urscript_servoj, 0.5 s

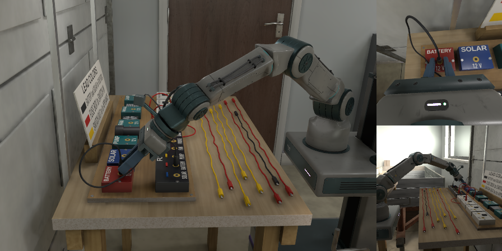R joints -42 53 -12 55 -25 38 53, 752 401 842, 69 1 -72, 1 -100 0, 22. Torso joints 329. Base. Camera 672 1223 1266, -8 -93 -36, -100 7 3
servoj([-0.7346, 0.9318, -0.2114, 0.9673, -0.4401, 0.6652, 0.9173])
rq_move(204)
set_torso([0.329])
set_base([0.000, 0.000, 0.0000])

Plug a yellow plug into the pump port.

servoj([-0.7271, 0.8149, -0.1564, 1.0091, -0.3347, 0.8031, 0.9520])
set_base([0.000, 0.000, 0.0003])
